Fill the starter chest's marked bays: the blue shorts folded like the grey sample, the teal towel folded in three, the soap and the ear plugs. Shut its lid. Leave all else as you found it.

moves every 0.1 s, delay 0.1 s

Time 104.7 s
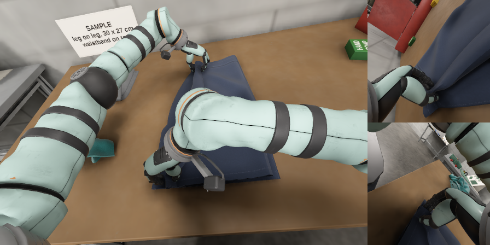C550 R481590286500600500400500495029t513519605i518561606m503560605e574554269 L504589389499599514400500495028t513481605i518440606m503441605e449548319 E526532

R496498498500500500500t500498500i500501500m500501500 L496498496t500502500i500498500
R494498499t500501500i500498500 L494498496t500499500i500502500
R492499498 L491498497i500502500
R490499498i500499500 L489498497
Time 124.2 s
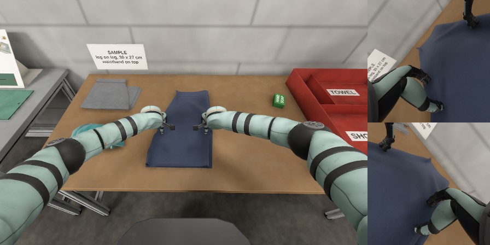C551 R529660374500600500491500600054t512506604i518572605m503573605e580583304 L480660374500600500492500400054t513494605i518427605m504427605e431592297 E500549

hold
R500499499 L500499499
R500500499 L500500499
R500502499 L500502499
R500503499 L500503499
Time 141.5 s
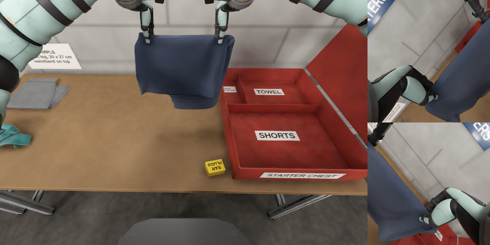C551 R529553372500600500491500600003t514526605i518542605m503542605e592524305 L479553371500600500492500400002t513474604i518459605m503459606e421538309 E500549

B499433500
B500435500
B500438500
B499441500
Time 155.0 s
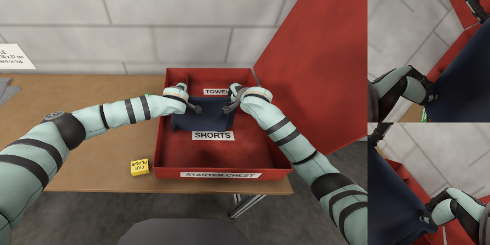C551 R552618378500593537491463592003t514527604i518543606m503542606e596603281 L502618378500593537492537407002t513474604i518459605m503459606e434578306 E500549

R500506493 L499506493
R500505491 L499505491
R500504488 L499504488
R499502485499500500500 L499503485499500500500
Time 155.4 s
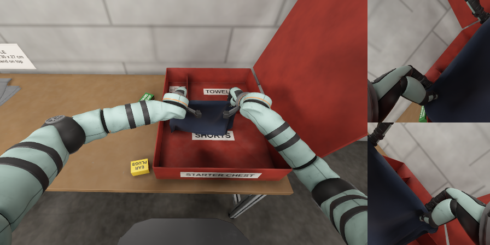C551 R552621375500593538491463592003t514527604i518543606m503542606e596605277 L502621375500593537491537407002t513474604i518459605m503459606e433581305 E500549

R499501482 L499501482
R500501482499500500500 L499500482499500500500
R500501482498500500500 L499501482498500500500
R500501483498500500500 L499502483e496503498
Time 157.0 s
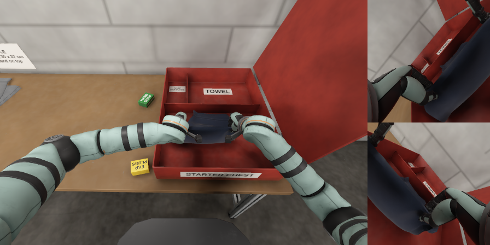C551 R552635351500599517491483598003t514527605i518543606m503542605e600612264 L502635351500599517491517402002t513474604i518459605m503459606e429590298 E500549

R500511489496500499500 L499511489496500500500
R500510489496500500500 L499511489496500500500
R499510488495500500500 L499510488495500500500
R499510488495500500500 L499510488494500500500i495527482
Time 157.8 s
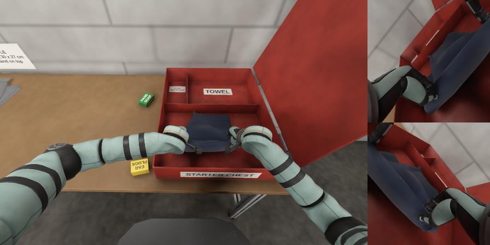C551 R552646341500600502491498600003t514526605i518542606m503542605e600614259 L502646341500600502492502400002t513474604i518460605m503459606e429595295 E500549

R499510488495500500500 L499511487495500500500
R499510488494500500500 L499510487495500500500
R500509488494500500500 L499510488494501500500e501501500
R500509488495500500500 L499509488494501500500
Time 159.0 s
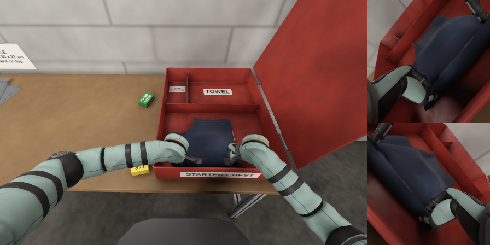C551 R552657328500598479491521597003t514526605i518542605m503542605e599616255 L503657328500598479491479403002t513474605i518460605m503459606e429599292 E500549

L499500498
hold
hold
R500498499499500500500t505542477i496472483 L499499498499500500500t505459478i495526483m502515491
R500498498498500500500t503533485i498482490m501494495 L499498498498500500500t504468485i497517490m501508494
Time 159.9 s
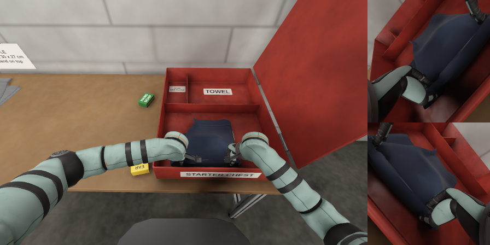C551 R553657327500596473491527596013t514525604i518550605m504552604e598615257 L502657327500596472491472404013t513474604i518449606m503448606e430598293 E500549

R500497498495500500500t499493500m500506501 L499497498496500500500i499492499m500494500
R499498497495500500500t500498500i500502500m500501500 L499497498496500500500t500502500i500498500
R499498497495500500500t500501500i500498500m500498500 L500497497495500500500t500499500i500502501
R499497496496500500500t500506500i500499501m500499500 L500498497495500500500t501494500i500501501
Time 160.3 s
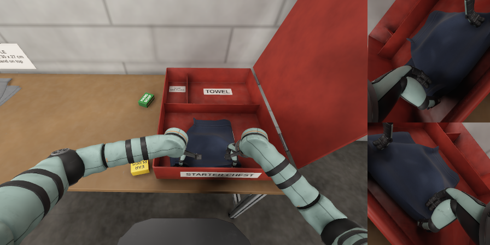C551 R552656326500594466491534594032t513517604i517562605m503561605e597615259 L502656326500594466491466406031t513483604i517438605m503439605e430597294 E500549

R500497495496500500500t501512498i500496499m500498499 L499498495496500500500t501488498i500504499m500502499
R500497494496500500500t500500501i500499500m500499500 L499497493496500500500t501484496i500507498m500504498
R499497492496500499500 L499497492496500500500t500489498i500505499m500504499
R499496492m500501501 L500497492t500497500i500501500m500502500
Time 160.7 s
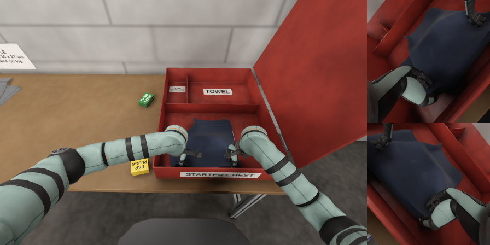C551 R553655324500592460491540591023t513523604i517559605m503559605e597615260 L502655324500591459491459409015t513470602i517444604m503442604e430597294 E500549

R499494493499500500500t500497500 L500494493499500500500t500502502i500499501
R500490494 L499490494t500503501
R500483496 L499483496501500500500t500503501
R500476499502500500500 L500476498502500500500m500501500
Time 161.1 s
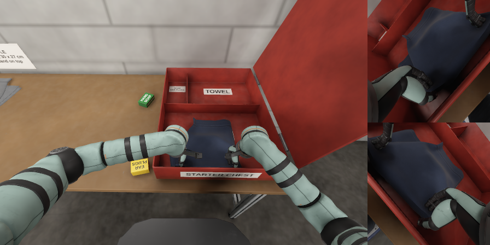C551 R552652321500591458491541591028t513519605i517560605m503560606e598614259 L502652321500591458491458409015t513471603i517443605m503443604e429596294 E500549

R499468501505500500500 L500468501505500500500t500510501i500497500m500497501
R499463503508500500500 L500463504508500500500
R499458505513500500500 L500458505512500500500
R499455507516500500500 L499455507516500500500
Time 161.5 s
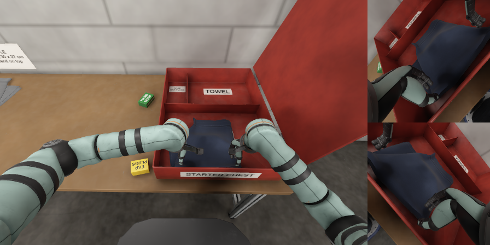C551 R552638323500595468491532594029t513519605i517560605m503560606e601612261 L502638323500595468491468406026t513479604i517441605m503441605e427590298 E500549

R500454507516500500500 L500454507517500500500
R500455506516500500500 L500455506516500500500
R499461504514500500500 L500461504514500500500
R499469503511500500500 L500470502511500501500
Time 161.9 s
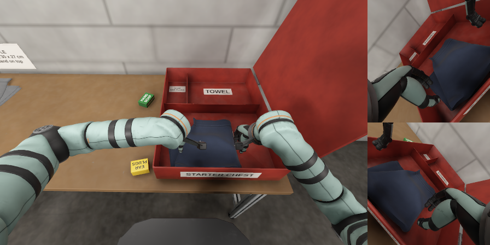C551 R553621326500599490491510599029t513519605i517560605m503560606e604609264 L502621326500599490491490401028t513481604i517440605m503440605e426583302 E500549

R499482501506500500500 L499483501506500501500
L499493500
hold
hold
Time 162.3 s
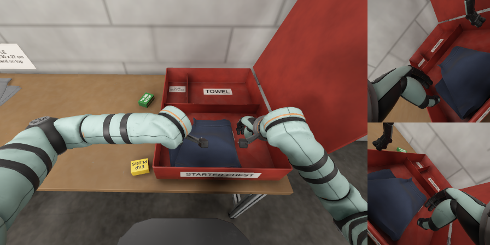C551 R552613327500600500491500600029t513519605i517560605m503560606e604608265 L502613328499600500491500400028t513481604i517440605m503440605e426579304 E500549

hold
hold
R501498500501499500500t500495500i500506500m500505500 L491497498500501500500t500506500i500494500m500494500
R502497500501497500500 L481495496500502500500
R502496501500496499500 L472493494500503500500
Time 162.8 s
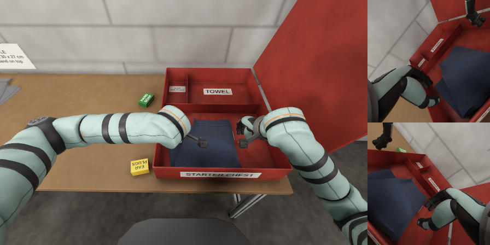C551 R553613328500600501490499599033t513517605i517563605m503562606e605608265 L500612327499600500490500400034t513484604i518437605m503437605e422579303 E500549

R502495501500495499500 L464492494500504500500
R503495501500495500500m500501500 L458490494500504500500
R504495501500494500500t500499500 L456489493500504500500
R504495502500494500500e503498499 L456489493500505500500
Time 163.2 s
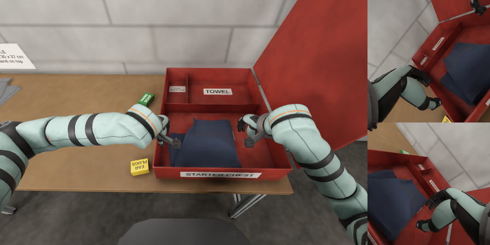C551 R554612328500600500484500599039t512514605i517566605m503565606e607606265 L486609325500600500485500401040t513487604i518434605m503434605e408576297 E500549

R505495502500494500500e502499499 L456490493500505500500
R505495501500494500500e504497499 L455490493500504501500
R505495501500494500500 L455489493499504501500
R504495502500494500500 L456489493499505500500
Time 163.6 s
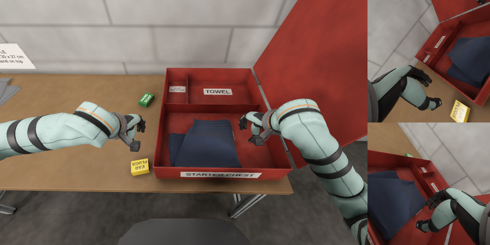C551 R557610330500600500473500596040t512513605i517566605m503565606e610605265 L464605322500600501477500403040t513487604i518434605m503434605e384566278 E500549

R505495502501494500500 L456489493500505500500
R505495501500494500500 L455489493500504500500
R505495501500494500500 L456490493500504500500
R505495502500494500500 L456490493500505500500
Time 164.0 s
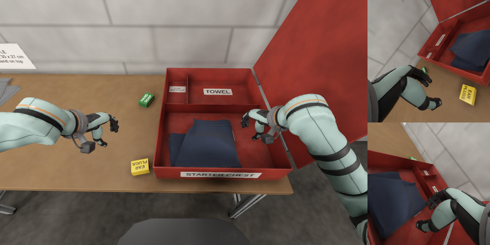C551 R559608331500600500464500593040t512513605i517566605m503565606e612603265 L444600319500600500470500404040t513487604i518434605m503434605e373549256 E500549

R505495502500494500500 L456489493499505500500
R506495502500494500500 L457489493499505500500
R506496502500494500500 L458489493500504500500
R505496502500495500500 L462489494500504500500
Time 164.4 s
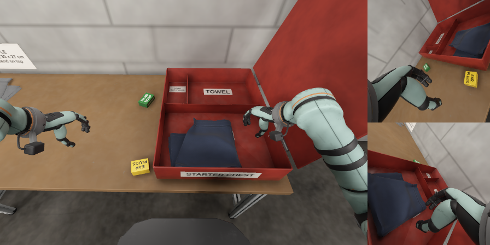C551 R561607333500600500455500589040t512513605i517566605m503565606e614601265 L425597316500600500463500407040t513487604i517434605m503434605e376521240 E500549

R504496501500496500500 L468490495500503500500
R503497500500496500500 L475493497501502500500
R502497500 L482495497501502501500
R500497499500499500500 L491497497
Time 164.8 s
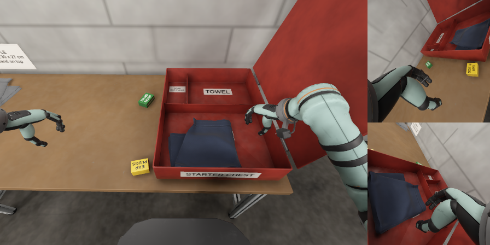C551 R562606333500600500450500586040t512513605i517566605m503565606e614600266 L412593315500600501459501409040t513487604i517434605m503434605e380512234 E500549

R500498499
hold
hold
hold
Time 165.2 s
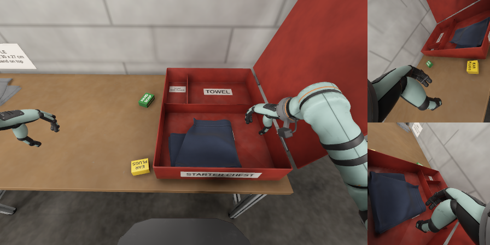C551 R562606334500600500449500586040t512513605i517566605m503565606e614600266 L410593315499600501459500409040t513487604i517434605m503434605e380512234 E500549

hold
hold
R501499499
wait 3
B500502500
B500506500
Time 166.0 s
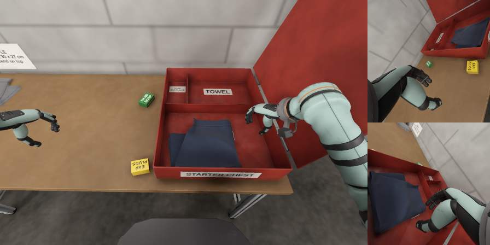C551 R562606334500600500449500586040t512513605i517566605m503565606e614600266 L410593315499600500459500409040t513487604i517434605m503434605e380512234 E500549

B500511500
B500517500
L497500499 B500521500
B500525500
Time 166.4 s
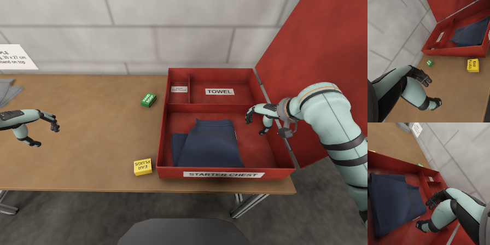C551 R562606334500600500449500586040t512513605i517566605m503565606e612600266 L410593314499600500459500409040t513487604i517434605m503434605e378512234 E500549

B500530500
B500534499
R499498498 B500538499
B500542500
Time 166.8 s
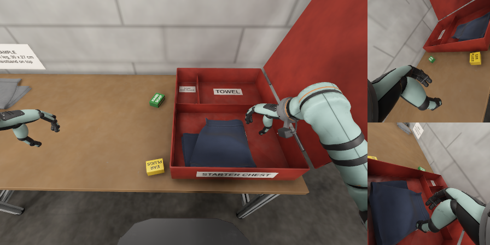C551 R562606333500600500449500586040t512513605i517566605m503565606e612600266 L410593315499600500459500409040t513487604i517434605m503434605e377512234 E500549

B500546500
B501550500
B501554500
B500557499
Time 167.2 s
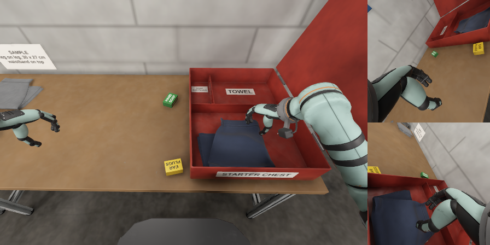C551 R562606333500600500449500586040t512513605i517566605m503565606e611600266 L410593315499600501459500409040t513487604i518434605m503434605e376512234 E500549

B500559499
B500562500
B500564500
B500566499
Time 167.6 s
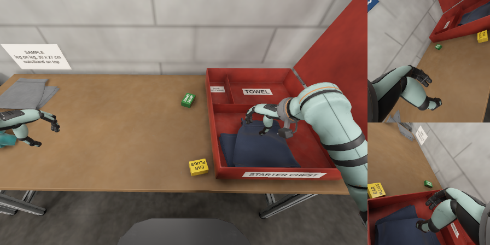C551 R562606333500600500449500586040t512513605i517566605m503565606e611600266 L410593314499600500459500409040t513487604i517434605m503434605e376512234 E500549

B500568499
B500571500
B501572500
R499498499 B501572499
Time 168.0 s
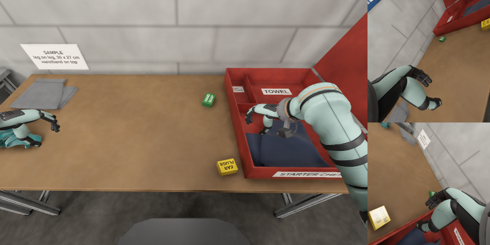C551 R562606333500600500449500586040t512513605i517566605m503565606e610600266 L410593315499600500459500409040t513487604i517434605m503434605e376512234 E500549

B500573499
B500574499
B500574500
B500573500
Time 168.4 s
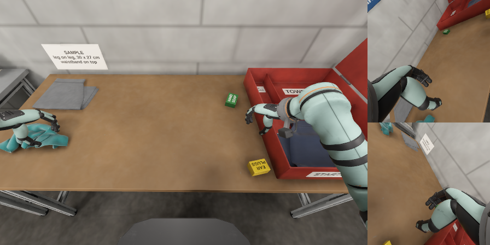C551 R563606333500600500449500586040t512513605i517566605m503565606e610600266 L410593315499600500459500409040t513487604i517434605m503434605e376512234 E500549

B500573499
B500572499
B500571500
B501570500
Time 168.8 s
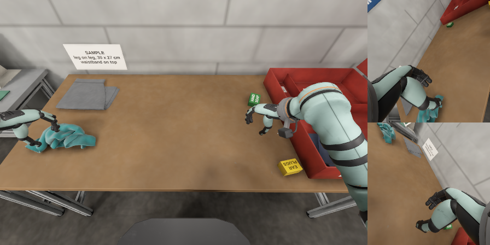C551 R563606333500600500449500586040t512513605i517566605m503565606e611600266 L410593315500600500459500409040t513487604i517434605m503434605e377512234 E500549

B501568499
B500565499
B500563500
L502497498500500500500 B500561500
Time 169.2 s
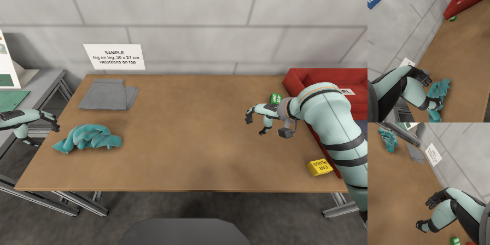C551 R563606333500600500449500586040t512513605i517566605m503565606e612600265 L411593314500600500459500409040t513487604i517434605m503434605e377512234 E500549

B500558499
B500555499
B500552500
B500549500
